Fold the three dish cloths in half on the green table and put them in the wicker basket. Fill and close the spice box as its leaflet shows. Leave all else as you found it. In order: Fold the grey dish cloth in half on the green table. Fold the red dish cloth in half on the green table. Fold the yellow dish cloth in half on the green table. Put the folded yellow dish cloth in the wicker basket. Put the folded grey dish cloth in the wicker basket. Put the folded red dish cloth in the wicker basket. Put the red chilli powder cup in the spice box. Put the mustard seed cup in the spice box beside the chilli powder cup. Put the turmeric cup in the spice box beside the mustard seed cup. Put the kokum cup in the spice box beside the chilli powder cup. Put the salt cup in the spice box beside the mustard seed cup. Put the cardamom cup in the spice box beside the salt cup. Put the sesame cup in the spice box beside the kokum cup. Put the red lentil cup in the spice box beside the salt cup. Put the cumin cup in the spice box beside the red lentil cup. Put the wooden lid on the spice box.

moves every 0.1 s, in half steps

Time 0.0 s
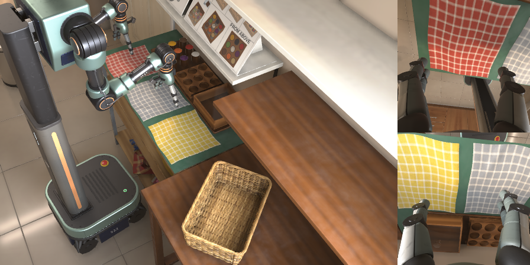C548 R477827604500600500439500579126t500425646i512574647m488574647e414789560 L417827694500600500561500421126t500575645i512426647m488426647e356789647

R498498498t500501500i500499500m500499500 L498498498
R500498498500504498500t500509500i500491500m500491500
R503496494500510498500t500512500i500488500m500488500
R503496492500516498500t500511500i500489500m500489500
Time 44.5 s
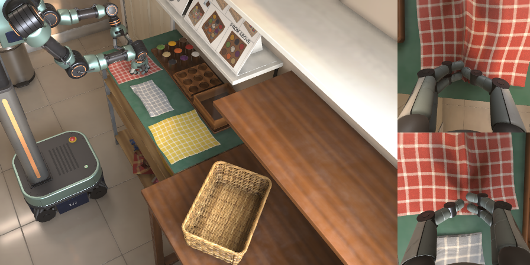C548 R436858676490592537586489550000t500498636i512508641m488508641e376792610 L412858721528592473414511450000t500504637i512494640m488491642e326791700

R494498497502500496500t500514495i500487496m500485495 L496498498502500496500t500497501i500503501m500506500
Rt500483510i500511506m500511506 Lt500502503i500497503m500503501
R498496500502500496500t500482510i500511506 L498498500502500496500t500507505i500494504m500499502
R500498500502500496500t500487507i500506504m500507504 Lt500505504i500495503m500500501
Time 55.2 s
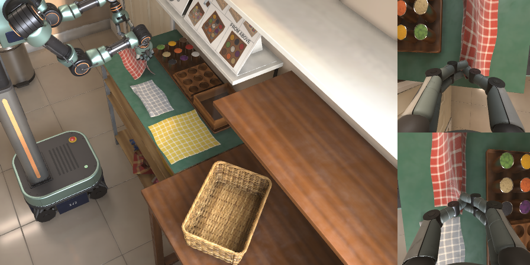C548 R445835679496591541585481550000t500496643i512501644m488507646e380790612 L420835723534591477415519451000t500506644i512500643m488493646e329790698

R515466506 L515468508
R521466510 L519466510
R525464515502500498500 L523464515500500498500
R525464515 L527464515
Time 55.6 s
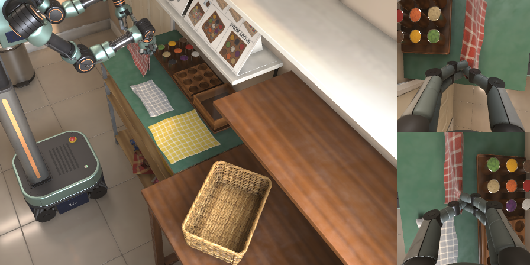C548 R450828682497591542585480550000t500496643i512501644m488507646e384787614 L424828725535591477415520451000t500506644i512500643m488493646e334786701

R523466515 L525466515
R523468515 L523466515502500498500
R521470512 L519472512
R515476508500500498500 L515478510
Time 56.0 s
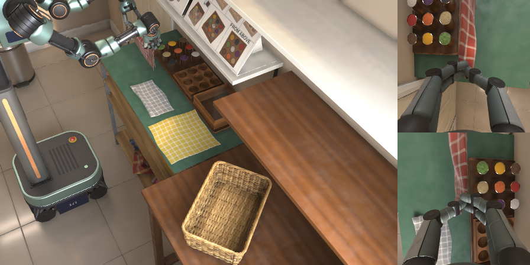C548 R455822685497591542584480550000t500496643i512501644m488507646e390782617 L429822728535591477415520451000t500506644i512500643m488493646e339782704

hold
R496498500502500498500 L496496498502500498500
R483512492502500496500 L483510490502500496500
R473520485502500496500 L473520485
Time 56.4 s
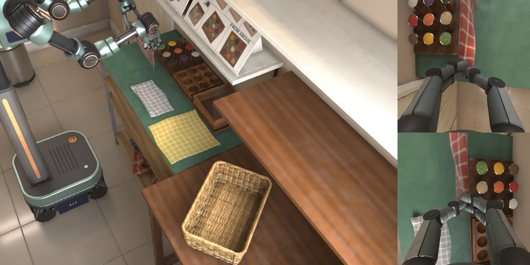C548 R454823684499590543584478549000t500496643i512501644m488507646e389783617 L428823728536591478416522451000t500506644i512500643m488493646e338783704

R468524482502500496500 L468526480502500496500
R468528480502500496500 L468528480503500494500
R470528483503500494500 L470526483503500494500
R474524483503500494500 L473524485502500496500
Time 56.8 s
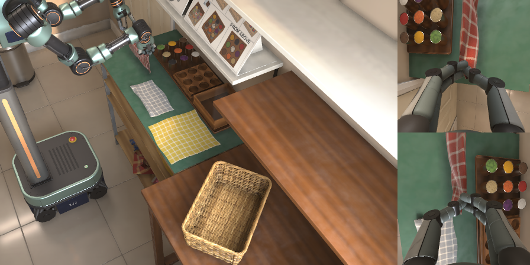C548 R448829680502589545583474549000t500496643i512501644m488507646e381789613 L422829724540590480417526451000t500506644i512500643m488493646e330789699

R475524485503500494500 L475524485503500494500
R475526485503500494500 L475524485503500494500
R473524485503500494500 L475524485503500494500
R473524485504500496500 L473524485503500494500
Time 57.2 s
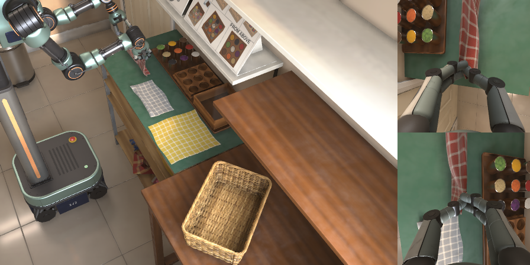C548 R443835677506588546582469548000t500496643i512501644m488507646e373793609 L417834721543588482418530452000t500506644i512500643m488493646e324793694

R475524487504500496500 L473524485505500494500
R477522485503500494500 L475524485504500496500
R475522485503500494500 L477522485502500496500
R475522487503500494500 L477522485503500494500
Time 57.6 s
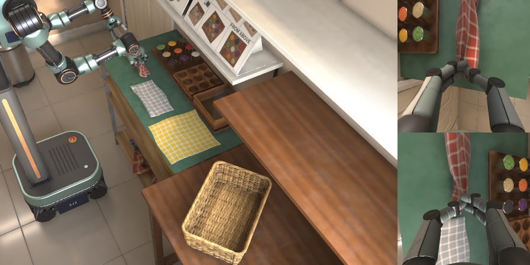C548 R438840674509587549581465547000t500496643i512501644m488507646e366796605 L412840718546587484419534453000t500506644i512500643m488493646e317796689

R475522487503500494500 L475522485503500494500
R475520485503500494500 L475520485503500494500
R475520485502500496500 L475518485502500496500
R475518485502500496500 L475518485502500496500
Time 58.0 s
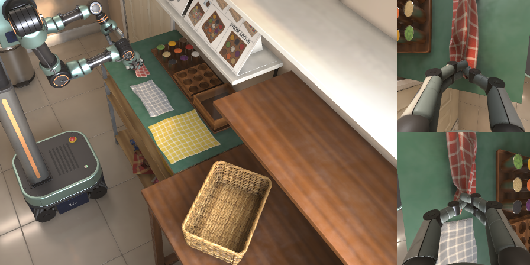C548 R433844672512586550580462547000t500496643i512501644m488507646e358798602 L408844716549586485420538453000t500506644i512500643m488493646e310798684

R477516485502500496500 L477516487502500496500
R477516485502500496500 L477518487502500496500
R479516488502500496500 L479516488502500496500
R477516487502500496500 L477514487502500496500
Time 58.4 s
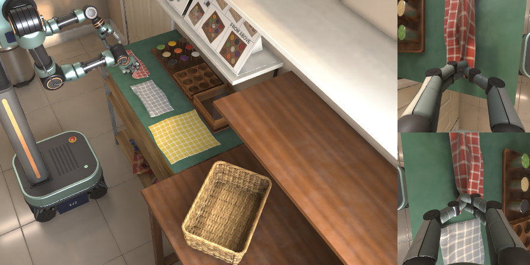C548 R428848669514584552578459546000t500496643i512501644m488507646e352799599 L403848713552585487421541454000t500506644i512500643m488493646e304799680

R479514488502500496500 L477514487502500496500
R479514488502500496500 L479514488502500496500
R479514488 L481512488
R481512488502500498500 L481512488500500498500
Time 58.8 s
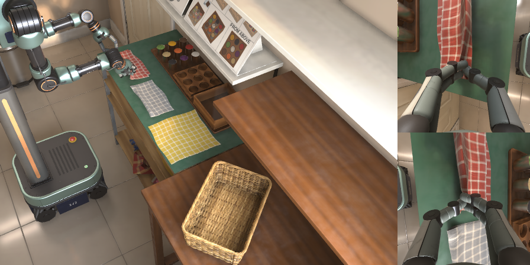C548 R424852666516583553578456545000t500496643i512501644m488507646e347800596 L399851710554584488422543455000t500506644i512500643m488493646e299799677

R481510490502500496500 L481512488502500496500
R483510490 L481512490
R483510490500500498500 L483510490
R483510490500500498500 L483508492500500498500
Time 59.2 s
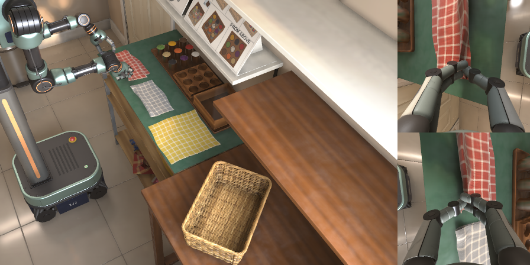C548 R421854664518583554577454545000t500497643i512501644m488507646e342799593 L395854708555583489423545455000t500506644i512500643m488493646e295799674

R485508492502500498500 L485508492502500496500
R487506493502500498500 L487508493
L491504493
R496500498
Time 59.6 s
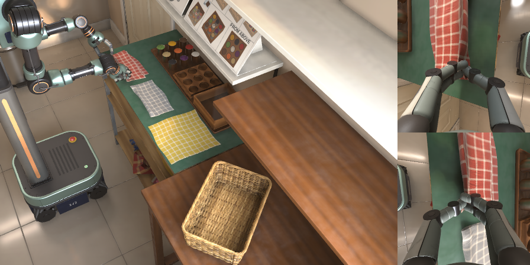C548 R419856663518582554576453545000t500497643i512501644m488507646e339799592 L393856707556582490424547456000t500506644i512500643m488492646e292799672

hold
hold
hold
R496494498 L498494500498500500500
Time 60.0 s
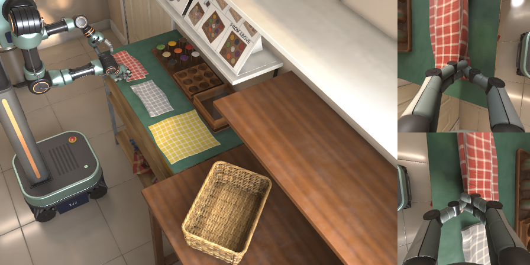C548 R419856663518582554576453545000t500497643i512501644m488507646e339799592 L393856707556582490424547456000t500506644i512500643m488493646e292799672

R496488498500500502500 L496488500498500502500
R496486498497500506500 L496486500496500504500
R496486498497500506500 L496486498496500504500
R494486497499498506500 L494486497495502506500
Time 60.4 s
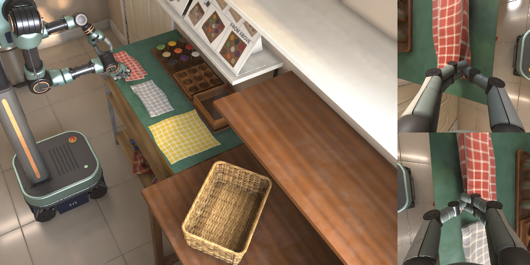C548 R418853663515583553578457545000t500497643i512501644m488506646e340799592 L392853707554583487422543454000t500506644i512500643m488493646e293799673

R492488497499498506500 L492488495495502506500
R490492495497500508500 L490492495495500506500
R490496495497500508500 L489496495495500506500
R489498495499500506500t500509496 L489498495496502504500
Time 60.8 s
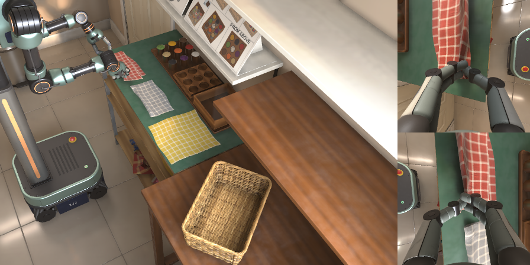C548 R416852662511585552580461546000t500497643i512501644m488506646e341799592 L390852706550585484420539453000t500506644i512500643m488493646e293799673

R489502495499500506500 L489502495496502504500
R487504493497498506500 L487504493496500504500
R487504493498498504500m500489495 L487504493496500504500
R489506493i500495498 L489506495498500504500
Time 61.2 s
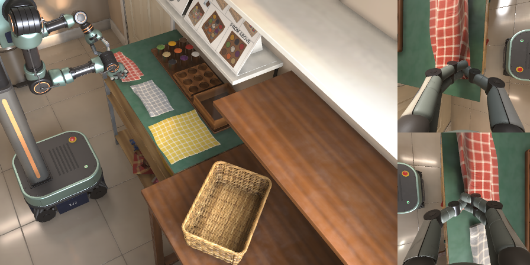C548 R414853661507586551581465547000t500497643i512501644m488507646e340799592 L388853705548586481419535453000t500506644i512500643m488493646e292799674

R490506495500500502500t500509495 L489506495
R492502497
R496500498
hold
hold
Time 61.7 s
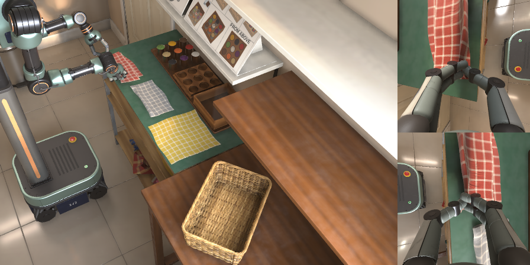C548 R413854660507586551581465547000t500497643i512502644m488507646e340799591 L387854704548586481419535453000t500506644i512500643m488493646e291799674

hold
hold
R498502500t500507496i500496498m500491496 L498502500t500490495i500502499m500510496
R498504500t500501499i500501500m500496498 L498506500t500497498i500497501m500505498
R498504500t500486502i500515502m500509500 Lt500512501i500484503m500491500
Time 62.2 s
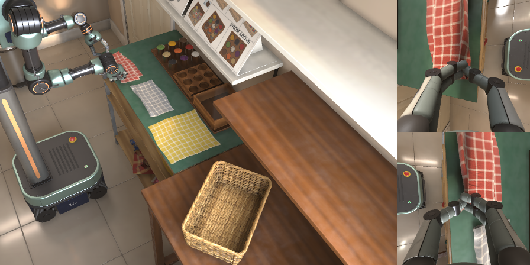C548 R413855660507586551581465547000t500496643i512503644m488507646e340799591 L387855704547586481419534453000t500506644i512498644m488493646e291799674

Rt500482502i500519502m500514500 Lt500516501i500481503m500487500
Rt500481502i500516502m500515500 Lt500516502m500486501
Rt500491501m500508500 Lt500508501m500492501
Lt500502500
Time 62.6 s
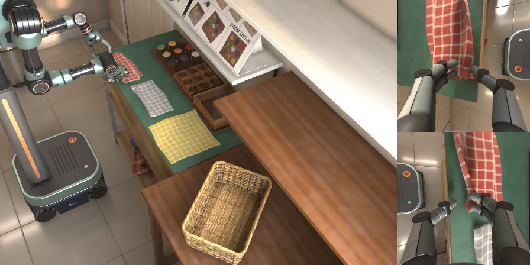C548 R413855660507586551581465547025t500478645i512519646m488521646e340799591 L387855704548586481419534453024t500522646i512481647m488480647e291799674

Rt500496500i500506500m500505500 Lt500503500i500495500m500496500
R500496500t500496500 Lt500505500i500494500m500495500
R500494500t500496500i500505500 L498494498t500504500i500496500m500496500
R498490498t500496500i500505500m500504500 L498490498t500505500i500495500m500495500
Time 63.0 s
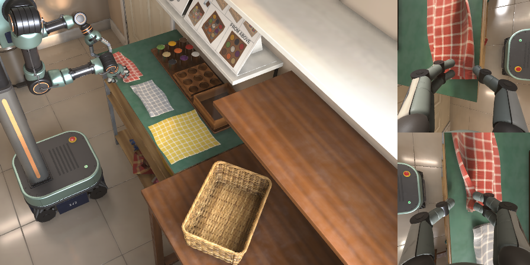C548 R413854660507586551581465547034t500474645i512525646m488525646e340799591 L387854704548586481419535453033t500526645i512476647m488475647e291799674

R498486498 L500488498i500496500
R500482500 L500482500
R504476502t500499500 L504476502498500502500
R508472505495500506500 L510470505495500506500
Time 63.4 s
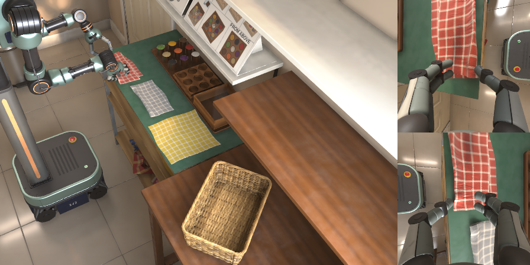C548 R413850661506586551581466547039t500471645i512528646m488527646e340799592 L388850705547586480419533452039t500529646i512472647m488472647e292799674

R513468506493500511500 L513468506495500510500
R521468510492500515500 L519470508493500513500
R525474511490500517500 L525474511490500517500
R527480513488500519500 L527480513490500519500
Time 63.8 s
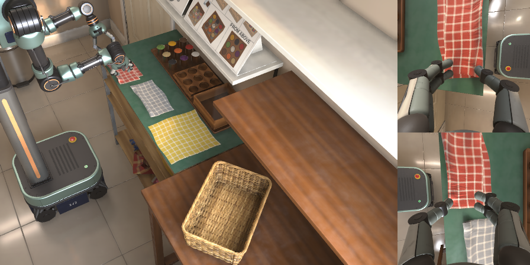C548 R417845662498589546584477549039t500471645i512528646m488528646e350800596 L392845706539589476416523451039t500529646i512472647m488472647e301799679

R529488515488500519500 L529488515490500521500
R528492517488500517500 L528492517490500519500
R528492517488500517500 L528492517490500519500
R525494515488500515500 L523496515492500517500
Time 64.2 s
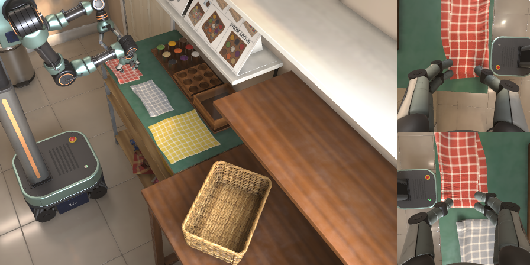C548 R424843666484592537586495551039t500471645i512528646m488528646e364797603 L398843710524592468414505450040t500529646i512472647m488472647e314797688

R519496512491500511500 L519496512494500513500
R510498505495500506500 L509498507
hold
hold
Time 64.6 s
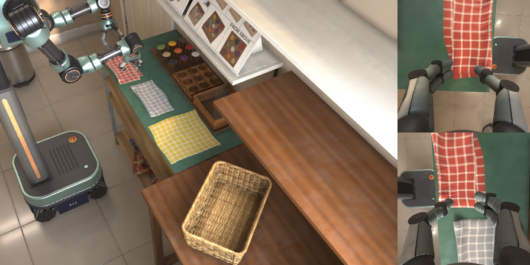C548 R426843668480592534586500551039t500471645i512528646m488528646e370795606 L400843712520592467414500450040t500529646i512472647m488472647e319795692

R496498500 L498496498500500500500
hold
hold
hold
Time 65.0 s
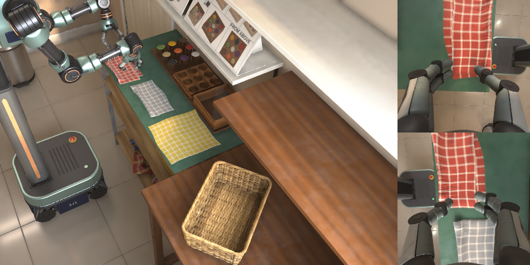C548 R426843668480592534586500551039t500471645i512528646m488528646e370795606 L400843712519592467414500450040t500529646i512472647m488472647e320795692

hold
R498498500
hold
hold
R494504503500500502500
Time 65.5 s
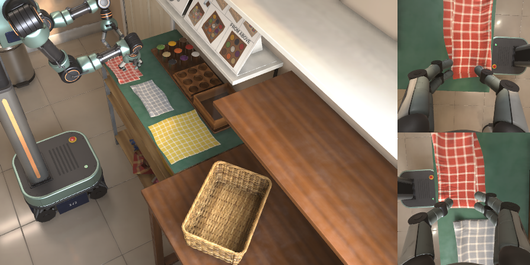C548 R426843668480592534586500551039t500471645i512528646m488528646e370795606 L400843711520592467414500450040t500529646i512472647m488472647e319795692

R487510507497500506500
R483516510495500508500
R483522510495500508500
R485524508495500508500
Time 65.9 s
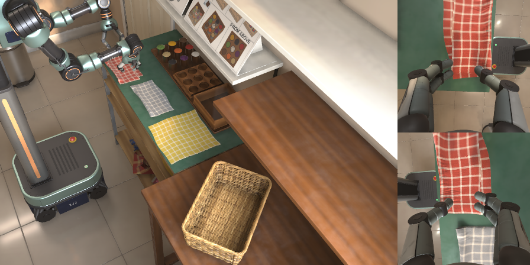C548 R423848670475592531586507551039t500471645i512528646m488528646e370794609 L400843712520592467414500450040t500529646i512472647m488472647e320795692

R489526505495500508500
R494526501
R498526500500500502500
R498524498
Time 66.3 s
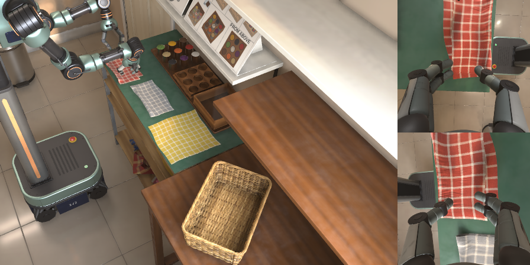C548 R422854671472591529586510550039t500471645i512528646m488528646e371794610 L400843711520592467414500450040t500529646i512472647m488472647e320795692

R500520498
R498510498
hold
R500498502
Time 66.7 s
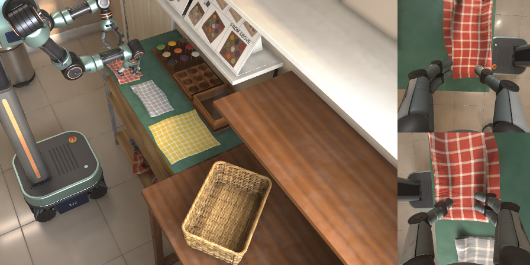C548 R422856670472591529586510550039t500471645i512528646m488527646e372794609 L400843711520592467414500450040t500529646i512472647m488472647e319795692

R502498504m500501501
R503498506
R505498507
R505498507
